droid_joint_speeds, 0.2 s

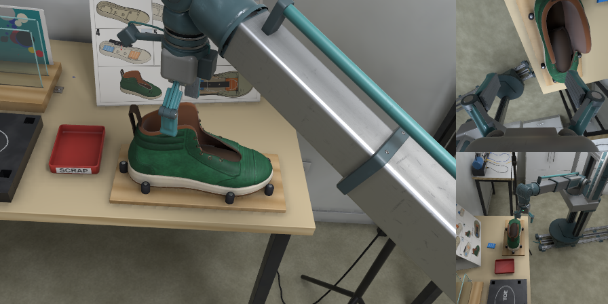R joints -39 109 189 199 0 -109 -23, 675 505 1039, 0 1 -100, 89 -46 0, 96. Torso joints 502. Camera 117 595 1509, 68 -22 -69, -20 -97 12

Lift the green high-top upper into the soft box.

[0.20, -0.04, 0.039, 0.039, 0.02, 0.02, -0.90, 0.00, 0.000]
